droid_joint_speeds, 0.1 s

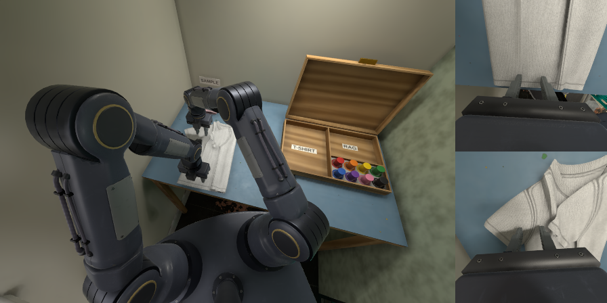R joints -23 68 -14 58 -8 60 51, 605 -36 33, 0 0 -100, -50 -86 0, 35. L joints -42 47 -16 116 -13 29 11, 361 27 33, 0 0 -100, -50 -86 -1, 39. Torso joints 465. Base. Head -15 57. Camera 40 -19 705, 52 -14 -84, -26 -97 0

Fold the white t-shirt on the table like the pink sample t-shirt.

[-0.04, 0.27, 0.03, -0.52, 0.03, 0.28, 0.07, 0.68, 0.23, -0.11, -0.05, 0.07, -0.09, -0.04, -0.20, 0.68, 0.000, 0.000, 0.000, 0.00, 0.00, 0.00]
